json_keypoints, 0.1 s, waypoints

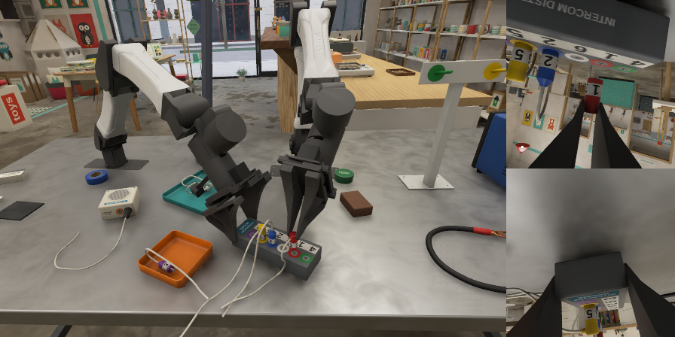R 358 180 824, 27 55 -79, -90 43 0, 60. L 418 285 879, 79 -31 -53, 36 93 -2, 13. Camera 787 292 1188, -87 -17 -46, -17 98 -4
{"right": {"points": [325.7, 113.4, 918.9, 393.8, 162.6, 824.4, 321.9, 197.1, 824.2]}, "left": {"points": [323.5, 322.8, 942.3, 424.2, 300.4, 878.9, 412.6, 270.0, 879.5]}}

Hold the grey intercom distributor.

{"right": {"points": [326.0, 113.3, 919.0, 389.3, 164.6, 824.3, 326.5, 194.9, 824.4]}, "left": {"points": [323.1, 323.2, 940.2, 421.5, 297.4, 875.5, 413.5, 276.2, 875.9]}}
